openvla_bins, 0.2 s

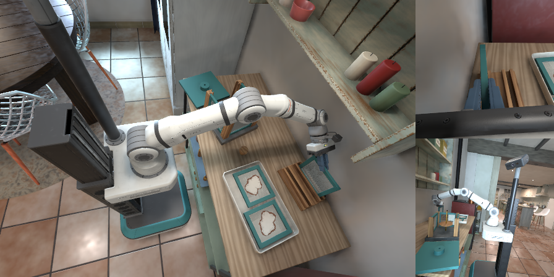R 514 130 830, 23 96 14, -92 27 -30, 12. Base. Camera 880, 13 -50 -86

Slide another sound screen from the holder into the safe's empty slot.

129 118 113 128 128 128 0 128 128 128
